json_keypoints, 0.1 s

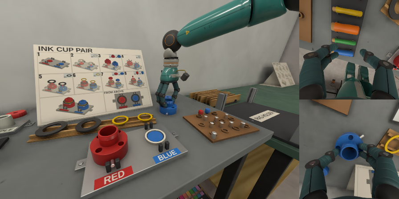R 541 -279 48, 1 -1 -100, -27 96 -1, 50, tips 0 -34 145, 12 32 147, -12 33 147. L 396 248 115, -1 2 -100, 29 -96 -2, 53, tips 0 36 146, 12 -35 146, -12 -35 146. Base. Head -23 20. Camera 193 -37 209, 86 -37 -34, -40 -92 0
{"right": {"points": [540.7, -278.1, 168.0, 550.8, -312.7, 48.4, 532.2, -245.7, 47.6], "thumb": [0.0, -33.8, 145.0], "index": [11.5, 32.3, 146.7], "middle": [-11.5, 33.2, 146.8]}, "left": {"points": [396.7, 245.7, 234.6, 406.6, 213.2, 113.8, 385.0, 283.4, 115.5], "thumb": [0.0, 35.8, 145.6], "index": [11.5, -35.1, 146.2], "middle": [-11.5, -34.5, 146.4]}, "base": [0.0, 0.0, 0.000], "head": [-0.408, 0.350]}

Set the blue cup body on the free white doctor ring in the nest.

{"right": {"points": [540.8, -278.1, 167.9, 550.0, -309.4, 48.2, 533.1, -248.9, 47.6], "thumb": [0.0, -30.3, 146.0], "index": [11.5, 27.9, 146.7], "middle": [-11.5, 28.7, 146.8]}, "left": {"points": [396.8, 245.6, 234.4, 406.6, 213.2, 113.6, 385.1, 283.3, 115.3], "thumb": [0.0, 36.4, 145.5], "index": [11.5, -35.7, 146.2], "middle": [-11.5, -34.7, 146.4]}, "base": [0.0, 0.2, 0.000], "head": [-0.406, 0.350]}
